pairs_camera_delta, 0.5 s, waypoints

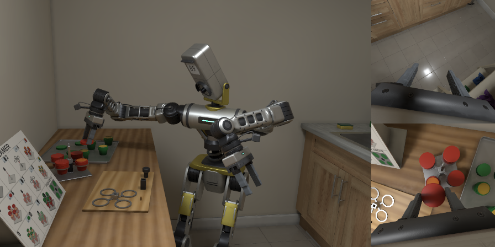R -447 75 1443, -32 94 6, -54 -24 81, 57. L 212 200 1005, 46 88 -11, -55 18 -81, 72. Base. Camera 607, 4 -97 -24

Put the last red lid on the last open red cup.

R: position x=-1 y=+57 z=+13 rotation rx=+0.0 ry=-0.2 rz=-0.5 grip=-2 | L: position x=+0 y=+0 z=+0 rotation rx=+0.0 ry=+0.5 rz=+0.1 | base forward=+0 left=+0 turn_left=+0.0
